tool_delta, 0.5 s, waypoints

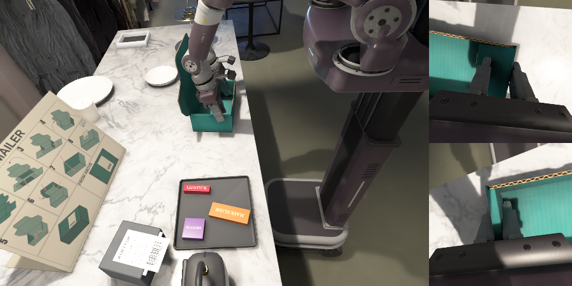R 3 635 900, 41 91 -3, -12 2 -99, 13. L -26 588 694, 30 95 -4, -11 -1 -99, 33. Base. Camera 663, -6 73 69, 100 8 0

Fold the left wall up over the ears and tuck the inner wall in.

R500502502503503501487 L491511539492516497490 B500500500
